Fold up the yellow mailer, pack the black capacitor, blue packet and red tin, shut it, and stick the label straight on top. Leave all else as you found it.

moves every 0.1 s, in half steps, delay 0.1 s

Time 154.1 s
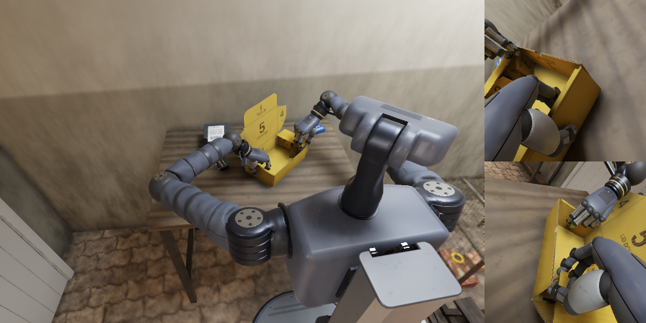C543 R560697484485599493416484447006t526534623i523564626m505545610r490543556l478542551e617658435 L512708454500600501404500473009t515466622i522441623m506442622r490456555l478458551e436654392

R497556503484502513500
R495556502484502513500 Lt491481493
R495556502485500511500 Li498519492
Lt491480492
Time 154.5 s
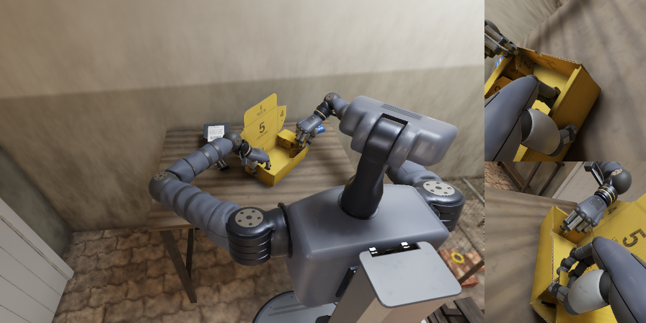C543 R561698485473595486419470449005t526536622i523565626m505546610r490543556l478542551e614658435 L512708454500600501404500473009t515466622i522441624m506442622r490456555l478458551e436654392

hold
R489556500
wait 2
R494544500494502500500t499535482i497475490m500504510
R497532501t496521492i499484495m501510512r500498502l501499502
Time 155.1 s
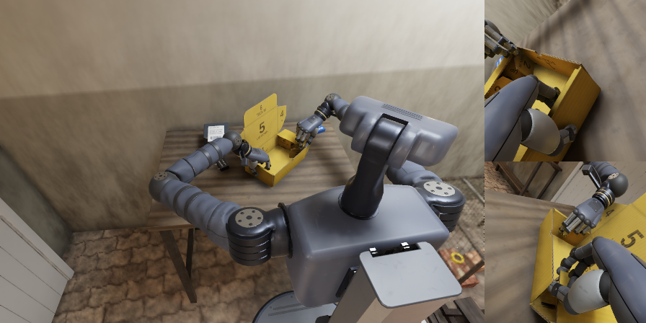C543 R561698485472595485420469449003t526537622i522565626m505545610r490543556l478542551e614658435 L512708454500600501404500473009t515466622i522441624m506442622r490456555l478458551e436654392

R498520499496500500500t492498501i501497499m501519514r500499504l501498506 Lt491479491
R500506500t491488502i502504499m501521512r500498505l500498505
R501490498t489486502m501524513r500499504l500499503 Li498520491
R501476498498502499500t488491501i500499499m502526514r500500502l500500502
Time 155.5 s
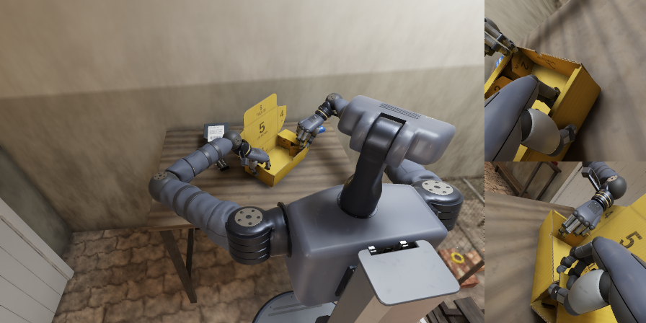C543 R561696484472595484420468449015t523531624i524568626m505553616r490541561l478539556e616659435 L511708454500600500404500473009t515466622i522441624m506442622r490456555l478458551e436654392

R505458498501506498500t488486500i500507500m501529509r500500502 Lr500501500
R512444492504512495500t491480498i500514500m501531502r500500502l501500502
R522436479507520494500t493481498m500514499r500500502e591500480 Lt491479491
R529440467511528494500t500491499m499498498r500500502l500500502e609506468
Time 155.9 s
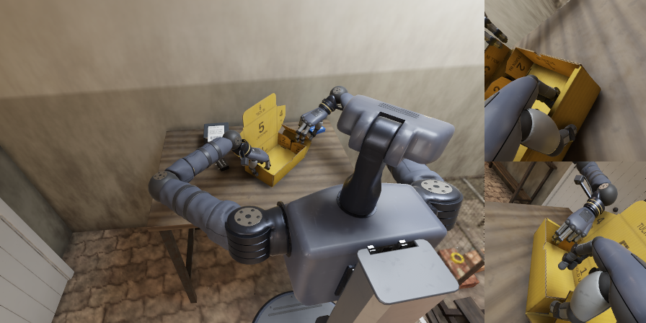C543 R563686482473595488417470453058t511511624i524578625m507590627r490541564l479539558e624659434 L511708454500600500404500473009t516466622i522441624m506442622r490456555l478458551e436653392

R531454457514532493500t504502501m499491499r500500502l500500501 Lr501500500
R527472451514534493500t505506501m500493499 Li498520491
R524484447512532492500
R523490445512532492500t502503500m500499500
